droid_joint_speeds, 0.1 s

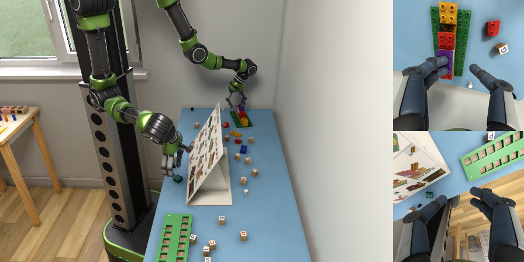R joints 23 -12 110 39 -111 77, 358 -268 956, 0 0 -100, 0 -100 0, 43, tips 0 -31 145, 12 30 147, -12 30 147. L joints 48 17 56 -10 -110 -16, 337 529 839, 3 1 -100, -85 -53 -3, 40, tips 0 30 146, 12 -28 146, -12 -27 146. Torso joints 802. Base. Camera 840 -1066 1693, -37 77 -53, 91 42 -3

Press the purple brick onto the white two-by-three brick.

[0.02, 0.00, 0.00, 0.00, -0.01, -0.02, 0.65, 0.000, 0.000, 0.000, 0.000, 0.000, 0.000, 0.000, 0.000, 0.000, 0.00, -0.03, 0.08, 0.00, -0.05, -0.01, 0.66, 0.000, 0.000, 0.000, 0.000, -0.011, 0.007, 0.000, 0.000, 0.000, 0.001, 0.000, 0.000, 0.00]
